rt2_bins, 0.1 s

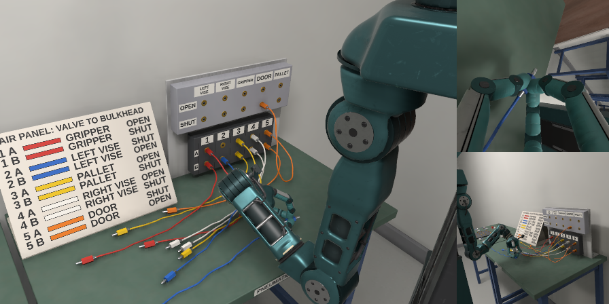R 249 -219 67, -58 -59 -56, -81 41 41, 0, tips 0 -11 150, 0 0 145, -11 7 150. Base. Camera -2 603 739, 41 -76 -50, -87 -50 5

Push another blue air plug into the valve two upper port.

0 139 122 137 128 128 153 255 128 128 128 128 128 128 128 128 128 128 128 128
